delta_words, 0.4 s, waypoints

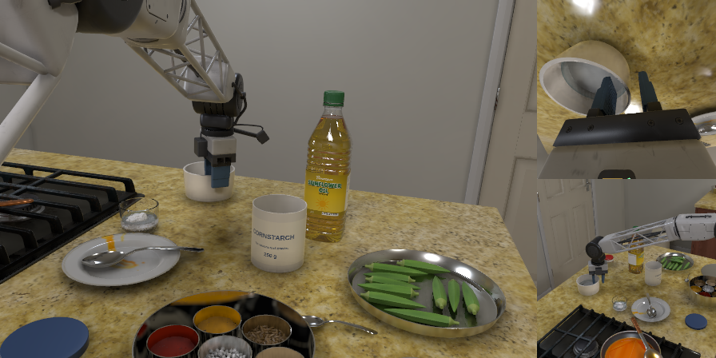R -104 317 988, -2 100 5, 41 5 -91, 36. Camera 376, 1 30 95, 100 -4 0

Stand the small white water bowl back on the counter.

R left 1 up 61 near 13 tipaway 0 open 40
